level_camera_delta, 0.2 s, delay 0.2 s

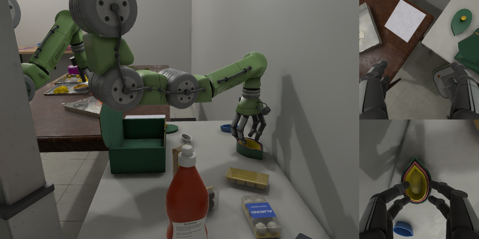R 239 414 905, 0 100 0, -89 0 -46, 38, tips 18 -27 147, 18 27 147, -18 28 147, -18 -28 147. L -350 265 1113, 15 94 30, 59 16 -79, 126, tips 18 74 147, 18 -74 147, -18 -74 147, -18 74 147. Base. Camera 473, 0 36 93, 100 1 0

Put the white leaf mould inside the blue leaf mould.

R419494533500501500494t500502500i500496500m500496500r500504500 L499500500 B500500500
